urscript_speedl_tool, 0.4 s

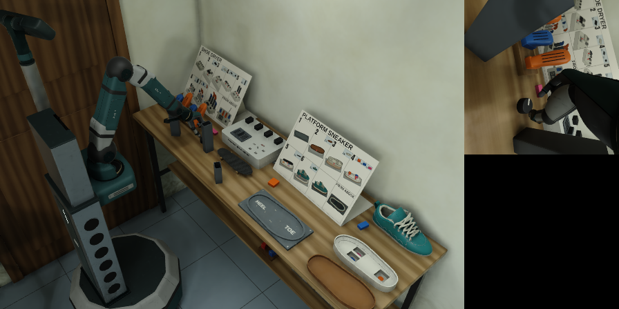R -178 1312 1685, 35 93 -13, 35 0 94, 21, tips 15 22 124, 16 71 125, 6 44 73. Base. Camera 1370, -1 66 76, 100 2 0

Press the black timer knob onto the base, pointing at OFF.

speedl(in_tool([0.015, 0.000, 0.076, -0.01, -0.02, 0.00]), a=5)
rq_move(176)
set_thumb([0.000, -0.023, 0.003])
set_index([-0.001, 0.019, 0.003])
set_middle([0.000, 0.000, 0.003])
set_base([0.000, 0.000, 0.000])
